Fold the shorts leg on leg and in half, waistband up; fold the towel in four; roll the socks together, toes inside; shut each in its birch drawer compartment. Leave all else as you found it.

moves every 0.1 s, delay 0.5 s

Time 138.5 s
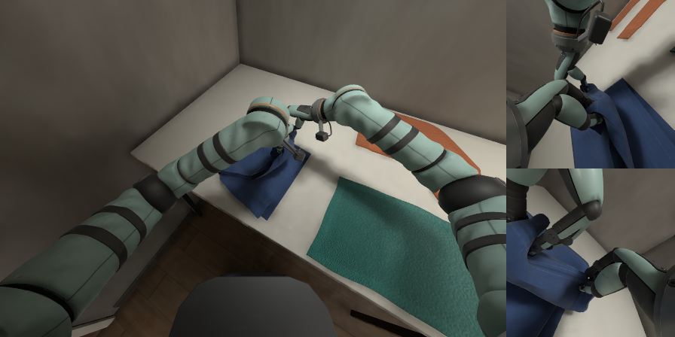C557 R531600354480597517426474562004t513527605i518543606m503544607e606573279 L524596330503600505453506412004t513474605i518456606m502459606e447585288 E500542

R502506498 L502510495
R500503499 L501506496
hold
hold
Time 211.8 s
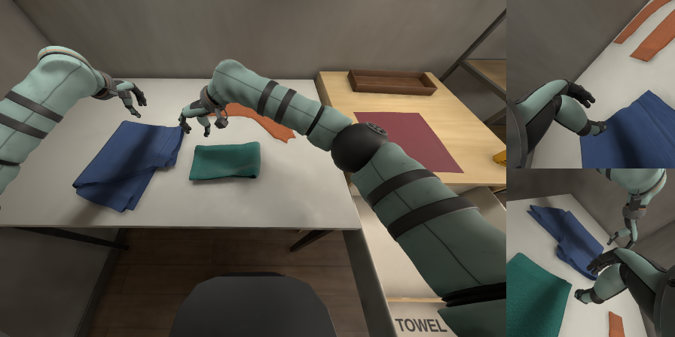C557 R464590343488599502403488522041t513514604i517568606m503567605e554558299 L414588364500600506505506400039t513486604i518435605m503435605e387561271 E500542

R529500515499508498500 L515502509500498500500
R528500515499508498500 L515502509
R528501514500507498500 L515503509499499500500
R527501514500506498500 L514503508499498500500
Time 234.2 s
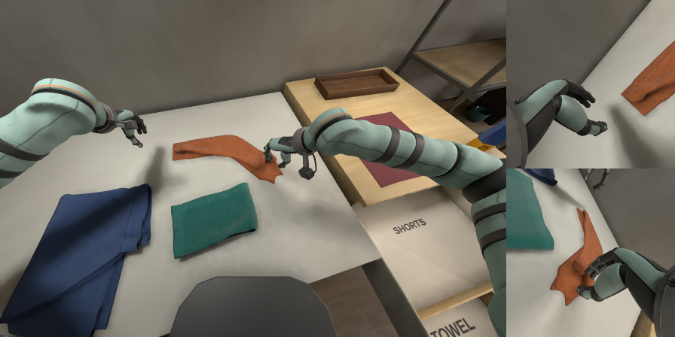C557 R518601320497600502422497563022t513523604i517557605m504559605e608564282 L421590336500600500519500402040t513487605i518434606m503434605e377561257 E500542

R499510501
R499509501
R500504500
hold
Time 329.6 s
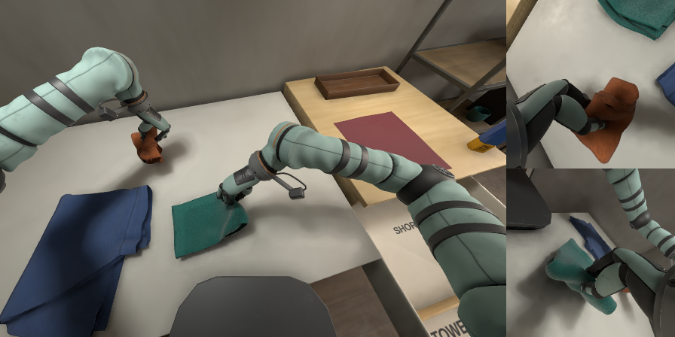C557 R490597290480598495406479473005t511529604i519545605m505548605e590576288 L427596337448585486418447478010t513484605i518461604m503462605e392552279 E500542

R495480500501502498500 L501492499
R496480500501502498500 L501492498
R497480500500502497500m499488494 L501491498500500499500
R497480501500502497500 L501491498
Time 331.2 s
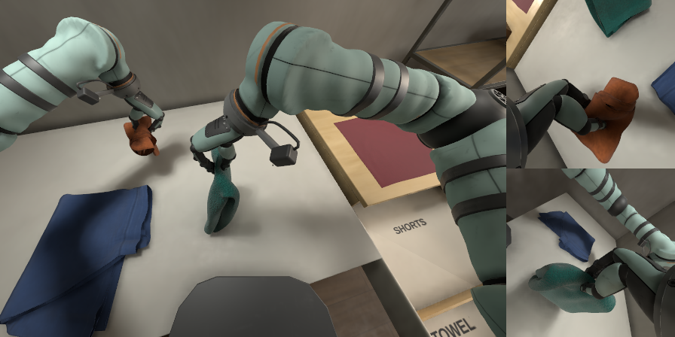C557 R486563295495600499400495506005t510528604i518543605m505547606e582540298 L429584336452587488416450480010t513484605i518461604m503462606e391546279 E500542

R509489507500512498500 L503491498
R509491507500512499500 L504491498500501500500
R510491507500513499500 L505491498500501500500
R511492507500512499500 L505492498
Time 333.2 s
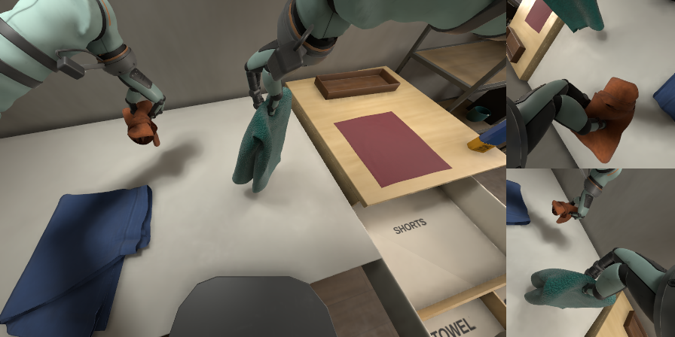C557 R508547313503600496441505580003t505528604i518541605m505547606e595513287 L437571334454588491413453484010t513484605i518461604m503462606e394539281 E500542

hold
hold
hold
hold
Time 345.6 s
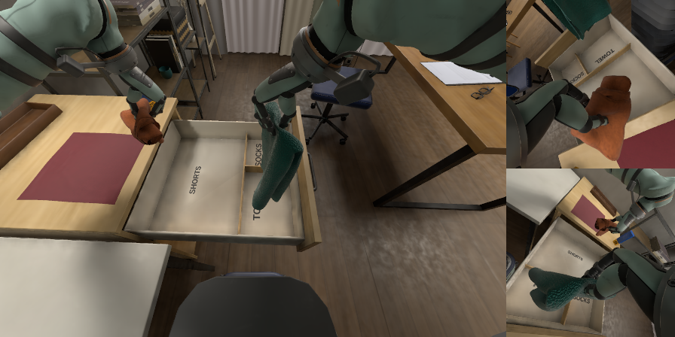C557 R513555307514599496406515532001t502529603i517538604m505547606e599525289 L437571334454588492413453484007t519481605i518460605m503463605e394539281 E500542

R501506493500487497500
R501507493500488497500
R501507493501488497500
R502507493501487497500
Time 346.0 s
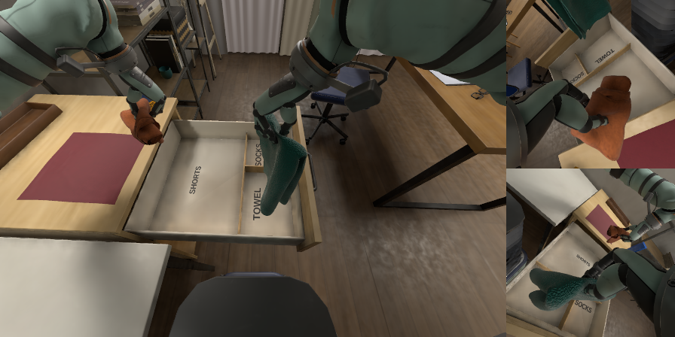C557 R513558305517599498402517513001t502529603i517539604m505547606e598529290 L437571334454588492413453484007t519481605i518460605m503463605e394539281 E500542

R501508493500487497500
R501509494501488497500
R501508493501489497500
R501508493501488497500
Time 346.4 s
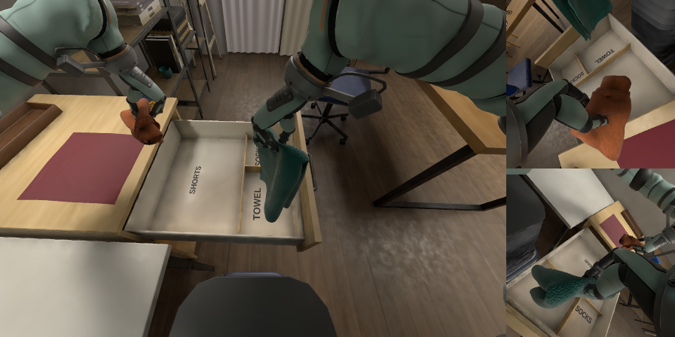C557 R514562302521598502402521495001t503529603i517539604m505547606e596531292 L437571334454588492413453484007t519481605i518460605m503463605e394539281 E500542

R501509494500488497500
R501510494500489497500
R500510493501489497500
R500510494501490498500
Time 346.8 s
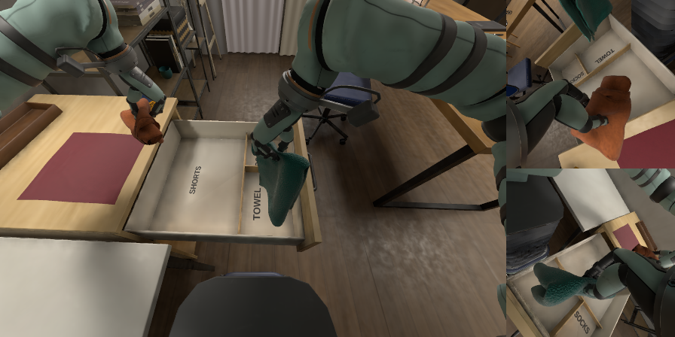C557 R514566300524597507406525477002t503528603i517539604m505547606e594534293 L437571334454588491413453484007t519481605i518460605m503463605e394539281 E500542

R500511494501491498500
R501512494501491498500
R501513494500492499500
R500514495500494499500
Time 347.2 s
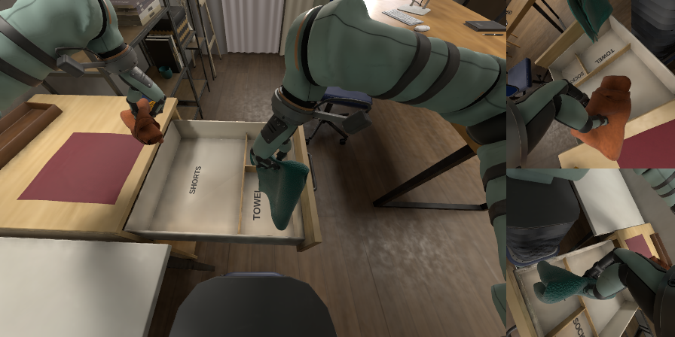C557 R514571298527596512413530461002t503528603i517539604m505547606e592537294 L437571334454588491413453484007t519481605i518460605m503463605e394539281 E500542

R500515495501494499500
R501516494501493499500
R501517494501494499500
R501517495501494499500e497519500
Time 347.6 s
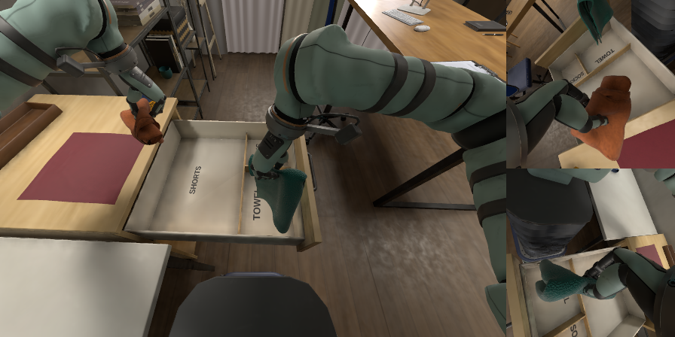C557 R514577296527595517419532450002t504528603i517539604m505547606e591541295 L437571334454588492413453484007t519481605i518460605m503463605e394539281 E500542

R500516495501494499500
R500509497
R501502498500499500500
hold
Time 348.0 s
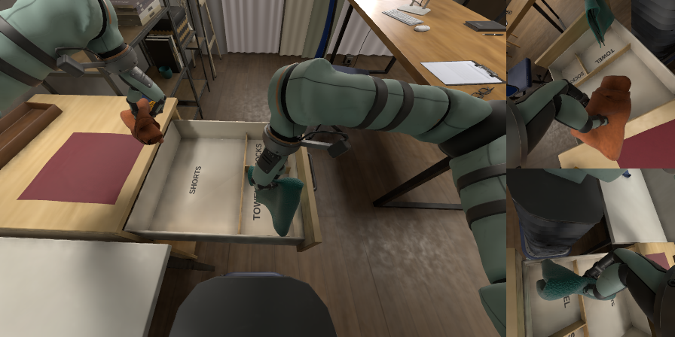C557 R514585294527594520425534443002t504528603i517539604m505547606e590546296 L437571334454588492413453484007t519481605i518460605m503463605e394539281 E500542

R500498499
hold
hold
hold
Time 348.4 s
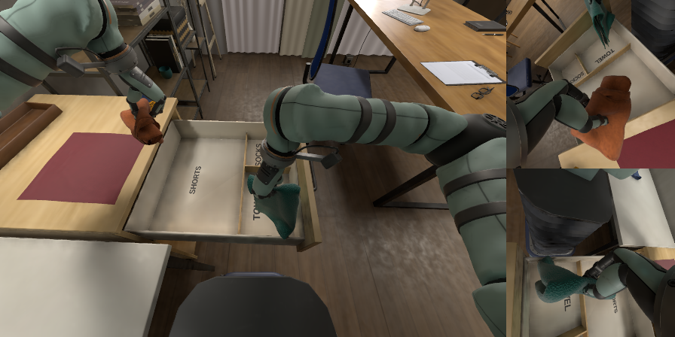C557 R514590293526594522428534439002t504528604i517539604m505547606e589551296 L437571334454588491413453484007t519481605i518460605m503463605e394539281 E500542

hold
hold
hold
hold
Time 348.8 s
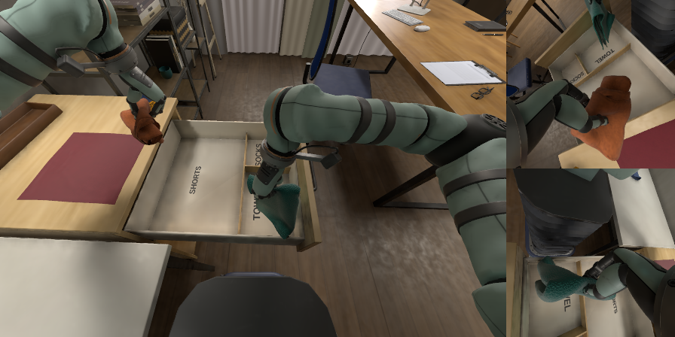C557 R514590293526594522428534439002t504528604i517539604m505547606e589551296 L437571335454588492413453484007t519481605i518460605m503463605e394539281 E500542

hold
hold
hold
hold
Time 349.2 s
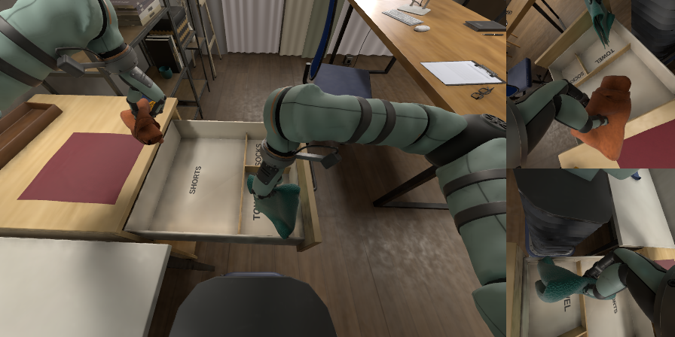C557 R514590293526594522428534439002t504528604i517539604m505547606e589551296 L437571335454588492413453484007t519481605i518460605m503463605e394539281 E500542

hold
hold
hold
hold
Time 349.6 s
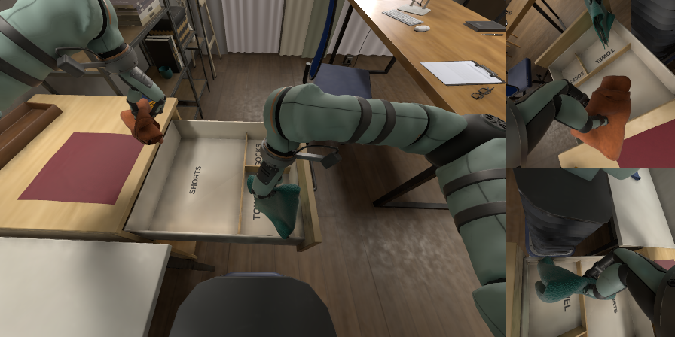C557 R514590293526594522428534439002t504528604i517539604m505547606e589551296 L437571335454588492413453484007t519481605i518460605m503463605e394539281 E500542

hold
hold
hold
hold
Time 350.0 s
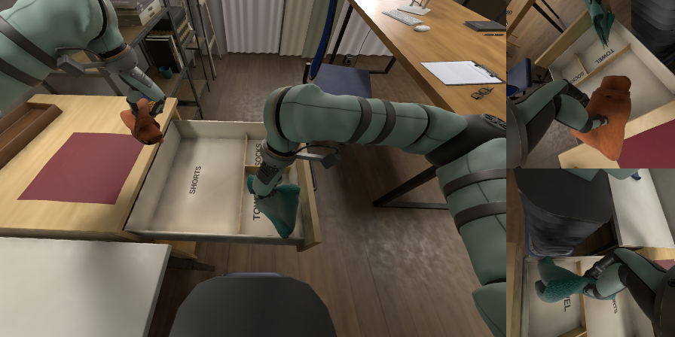C557 R514590293526594522428534439002t504528604i517539604m505547606e589551296 L437571335454588492413453484007t519481605i518460605m503463605e394539281 E500542

R501498502500496500500
R501499505500493500500
R500499506501492500500
R500499505501491500500t512533485
R500498505500491500500
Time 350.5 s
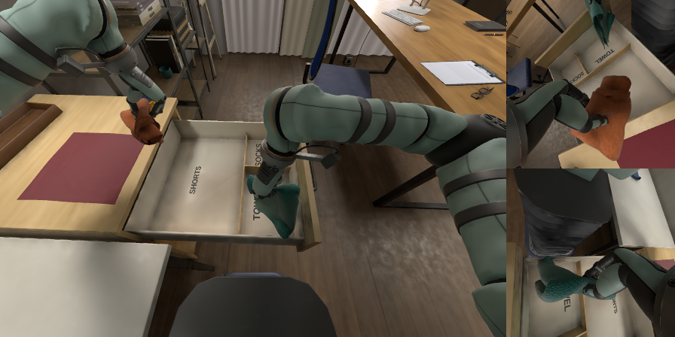C557 R514590293526594522428534439002t504528604i517539604m505547606e589551296 L437571335454588492413453484007t519481605i518460605m503463605e394539281 E500542

R500499503500491500500
R500499502501490500500
R500499502501490500500
R500501501500491500500
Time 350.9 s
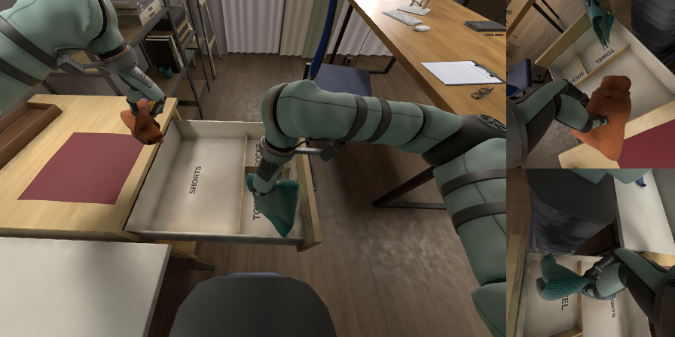C557 R514590296523594525436534431002t504528604i517539604m505546606e588551296 L437571335454588491413453484007t519481605i518460605m503463605e394539281 E500542

R500503499499492500500
R500507497499494500500
R500512496498495500500
R500512495498496500500
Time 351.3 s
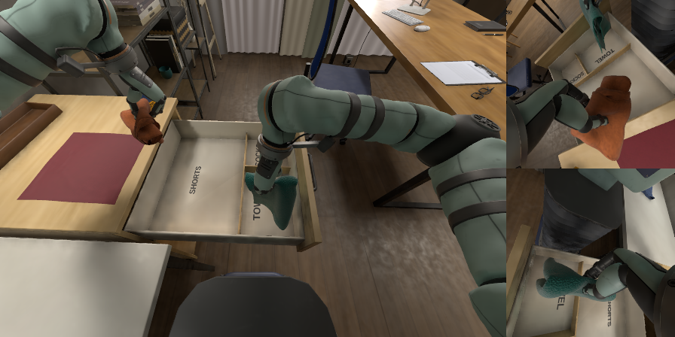C557 R514590298519594529447534423002t505528604i518539604m505546606e586552297 L437571334454588492413453484007t519481605i518460605m503463605e394539281 E500542

R500509495498497500500
R500506493498499500500
R500505491498500500500
R500504490498500500500
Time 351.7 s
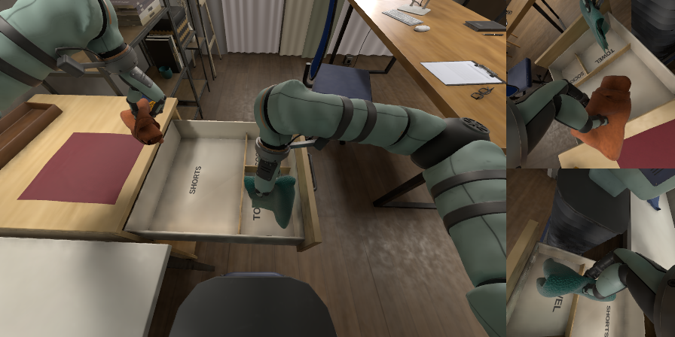C557 R513594297516595528455532417003t505528604i518539605m505546606e585555297 L437571335454588492413453484007t519481605i518460605m503463605e394539281 E500542

R500504489498500500500
R501503488498500500500
R501502488498500501500
R500501488498499501500
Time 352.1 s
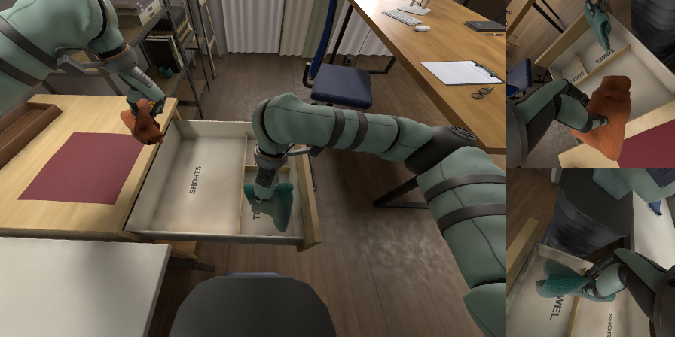C557 R513598294516595525456530415003t505528604i518540605m505547606e585558296 L437571334454588492413453484007t519481605i518460605m503463605e394539281 E500542

R500500489498499500500
R500499492
hold
hold
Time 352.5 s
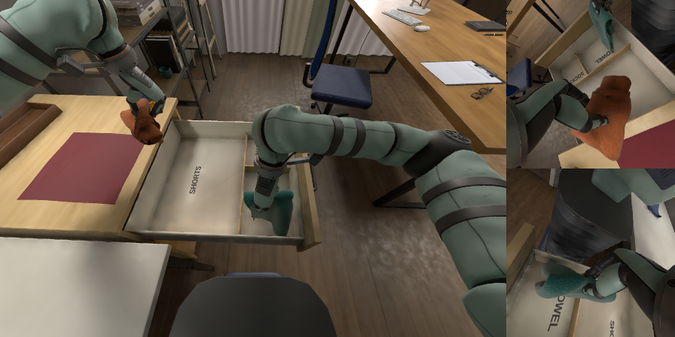C557 R513600290515596522456527414003t505528604i518540605m505547607e585560295 L437571335454588491413453484007t519481605i518460605m503463605e394539281 E500542

hold
hold
hold
hold
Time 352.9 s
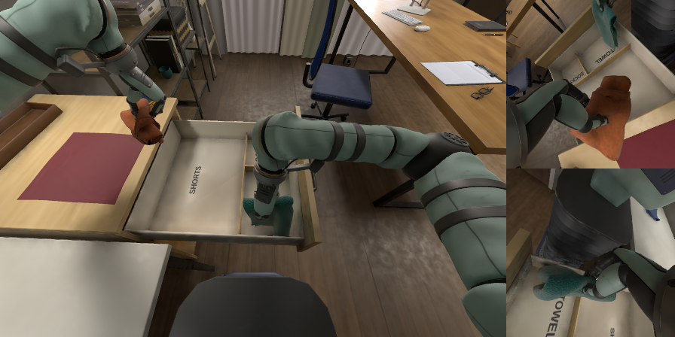C557 R513600287515597521457525413003t505528604i518540605m505547607e585561295 L437571335454588492413453484007t519481605i518460605m503463605e394539281 E500542

hold
hold
hold
hold
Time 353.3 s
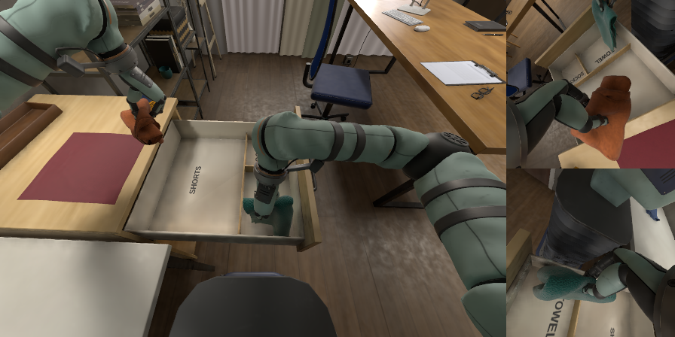C557 R513600287515597521457525413003t505528604i518540605m505547607e585561295 L437571335454588491413453484007t519481605i518460605m503463605e394539281 E500542

hold
hold
hold
hold
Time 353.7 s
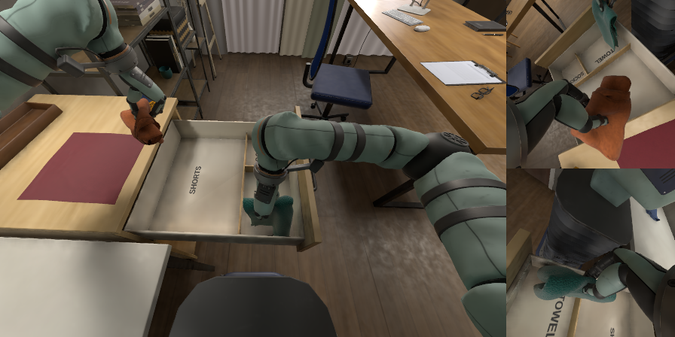C557 R513600287515597521457525413003t505528604i518540605m505547607e585561295 L437571335454588492413453484007t519481605i518460605m503463605e394539281 E500542

hold
hold
hold
hold
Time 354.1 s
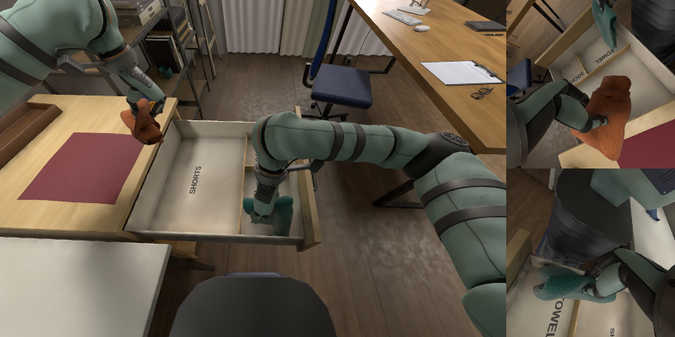C557 R513600287515597521457525413003t505528604i518540605m505547607e585561295 L437571335454588492413453484007t519481605i518460605m503463605e394539281 E500542

hold
hold
hold
hold
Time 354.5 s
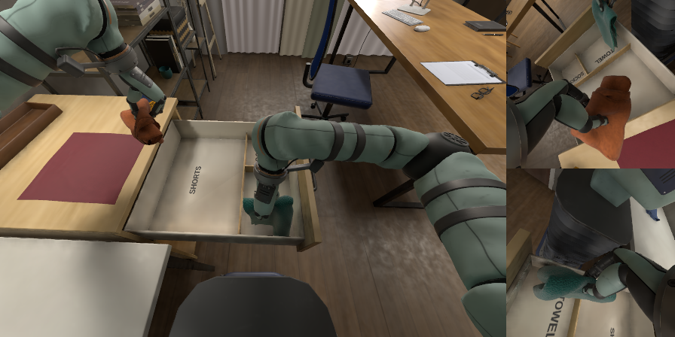C557 R513600287515597521457525413003t505528604i518540605m505547607e585561295 L437571335454588492413453484007t519481605i518460605m503463605e394539281 E500542

hold
R500500492
R500501486499501500500e499508498
R500502485498501500500
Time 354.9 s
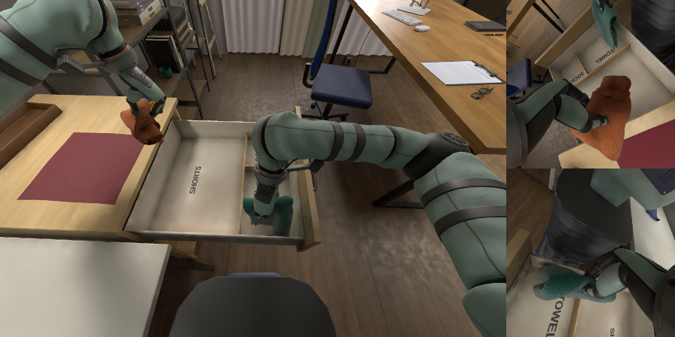C557 R513600287515597521457525413003t505528604i518540605m505547607e585561295 L437571335454588492413453484007t519481605i518460605m503463605e394539281 E500542

R500502487498500500500
R500502492498500500500
R500502496
R500503500499500500500
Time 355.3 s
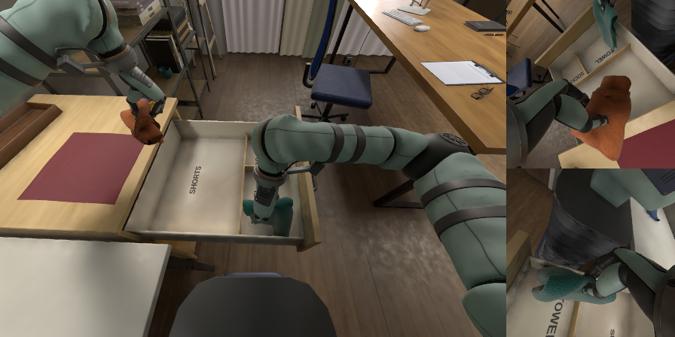C557 R512601284515597520456525414003t505528604i518540605m505547607e585562295 L437571335454588491413453484007t519481605i518460605m503463605e394539281 E500542

R501503503498500500500
R501503507
R501503511499500500500
R501503513
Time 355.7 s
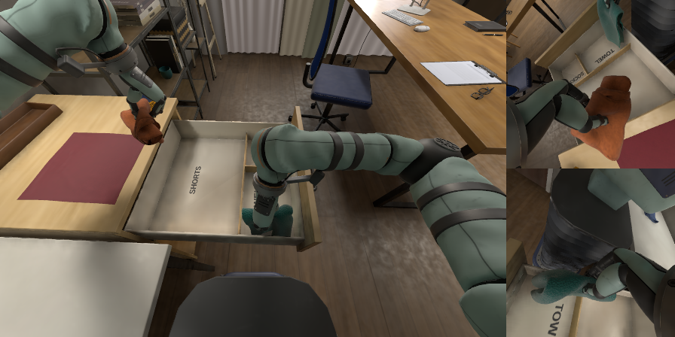C557 R512603280515597517456522413002t505528604i518540605m505547607e585564295 L437571335454588491413453484007t519481605i518460605m503463605e394539281 E500542

R501503514499500500500
R501504514
R501504513499500500500
R502504511
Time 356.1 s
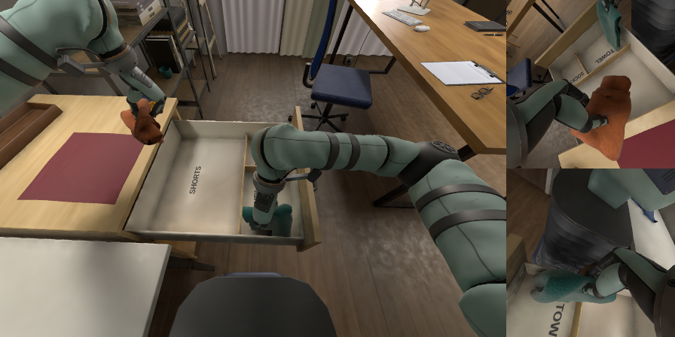C557 R512605284516598515456520413002t505528604i518540605m505547607e585566294 L437571335454588492413453484007t519481605i518460605m503463605e394539281 E500542

R502505511
R501505512500500500500
R501505512499500500500
R502506511
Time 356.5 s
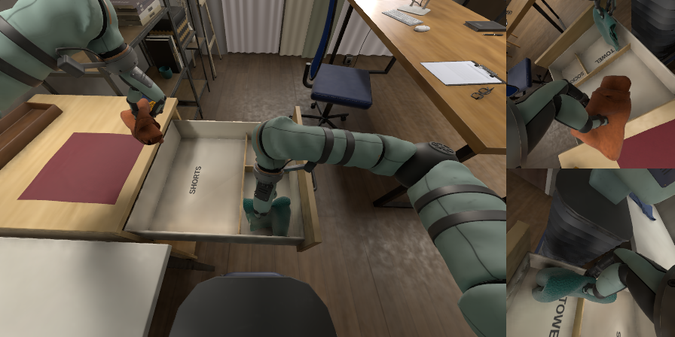C557 R512607290516598513455519412002t505528604i518540605m505547607e584566294 L437571335454588492413453484007t519481605i518460605m503463605e394539281 E500542

R502506511500499500500
R502506512
R502506512499500500500
R501506512
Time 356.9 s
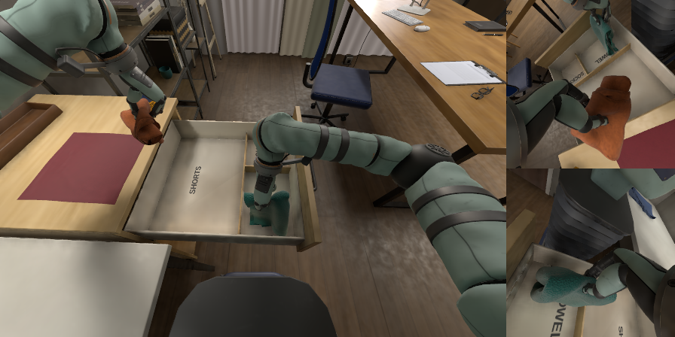C557 R513610296516598511455517412002t505528604i518540605m505547607e583567294 L437571335454588492413453484007t519481605i518460605m503463605e394539281 E500542

R501507511
R502507511500500500500
R502507511
R502508511499500500500
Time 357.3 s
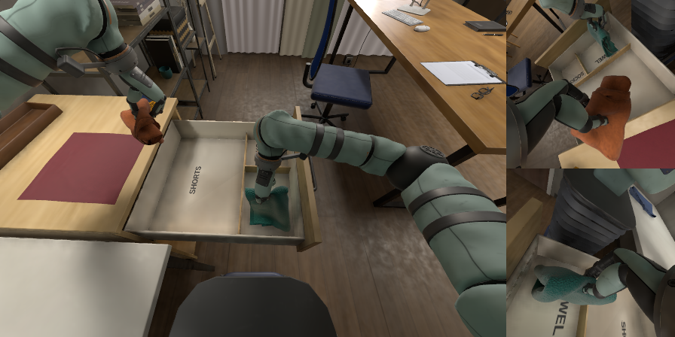C557 R513614301516598510456516412002t505528604i518540605m505547607e582569294 L437571335454588492413453484007t519481605i518460605m503463605e394539281 E500542

R502508511
R501508510
R501508510
R502509510500500501500
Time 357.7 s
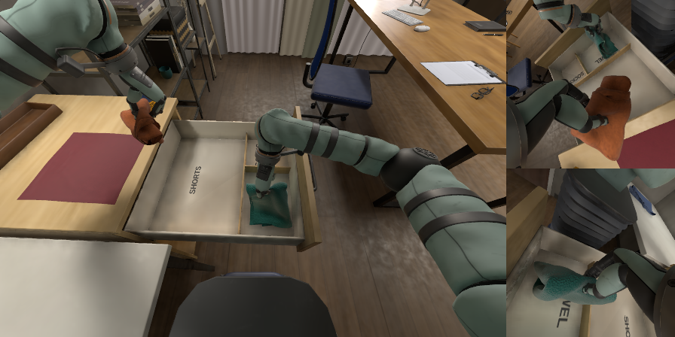C557 R514617307516598509456516412002t505528604i518540605m505547607e580570294 L437571334454588492413453484007t519481605i518460605m503463605e394539281 E500542

R502509509499500501500
R501508509
R501508509
R502508508500500500500
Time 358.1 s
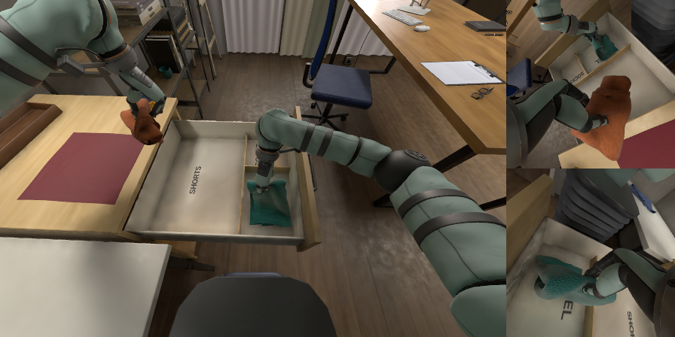C557 R514622312516598508456515412002t505529604i518540605m505547607e577572294 L437571334454588492413453484007t519481605i518460605m503463605e394539281 E500542

R501508507
R501508507
R502508507
R502508506500500500500
